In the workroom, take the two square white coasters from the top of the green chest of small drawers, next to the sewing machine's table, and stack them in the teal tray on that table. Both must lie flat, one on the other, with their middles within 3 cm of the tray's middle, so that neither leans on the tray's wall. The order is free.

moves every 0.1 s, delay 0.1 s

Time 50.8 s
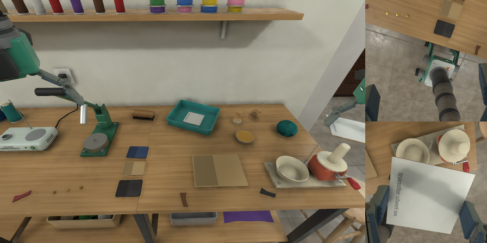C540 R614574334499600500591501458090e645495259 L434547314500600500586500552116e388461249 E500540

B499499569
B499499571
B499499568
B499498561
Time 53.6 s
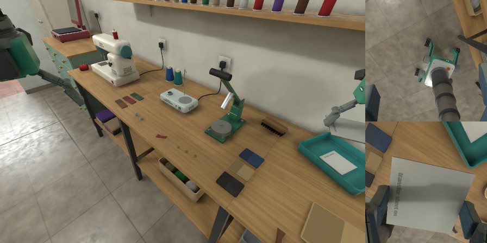C540 R615575334500600500590500456090e646495259 L434547314500600500586500552116e389461249 E500540

R512527505500509500500
R516535507500512500500
R519540508501514500500e501517515
R521541509501515499500e501519516
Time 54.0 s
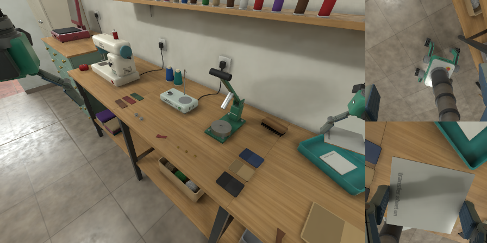C540 R623592338499600500580500440090e646500264 L434547314500600500586500552116e389461249 E500540

R523541509501515499500e500520518
R524539511501515500500e498520519
R527536512501515500500e498521518
R530533513501516500500e497523519
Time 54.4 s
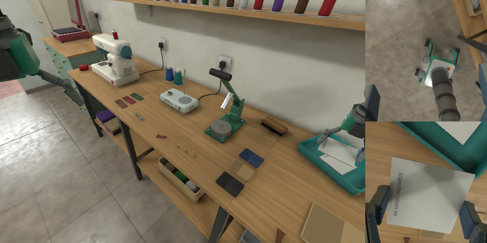C540 R632608342500600499566500425090e646509271 L434547314500600500586500552116e389461249 E500540

R533530515501515500500e496524519
R535528516500515499500e495526518
R535523517501515499500
R534520516501514499500
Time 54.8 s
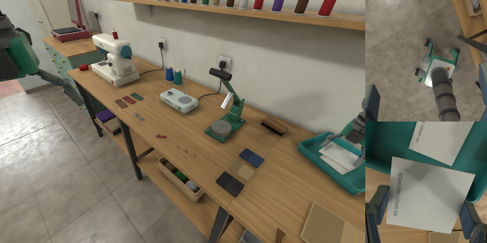C540 R649622350500600499545500411090e644519278 L434547314500600500586500552116e389461248 E500540

R527514512501510499500
R519508508501507500500
R509502504501504500500
hold
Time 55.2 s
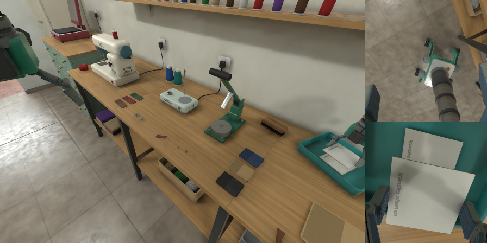C540 R656626354499600500537500407090e642526282 L434547314500600500586500552116e388461248 E500540

hold
hold
R499497499
hold
